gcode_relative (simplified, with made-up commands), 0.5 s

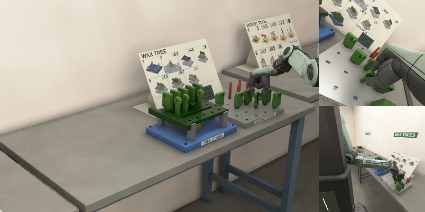R 59 -560 65, 5 -11 -99, 41 -90 12, 9, tips 19 36 149, 21 76 150, 8 52 90, -13 49 79. Base. Camera 1071 1332 863, -26 -89 -38, -96 28 2

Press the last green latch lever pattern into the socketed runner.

G91 G1 X-0.9 Y0.6 Z-0.5 A0.0 B0.0 C0.0 S1.0
M100 (thumb) 0.0 5.9 0.0
M100 (index) 1.4 -4.8 0.3
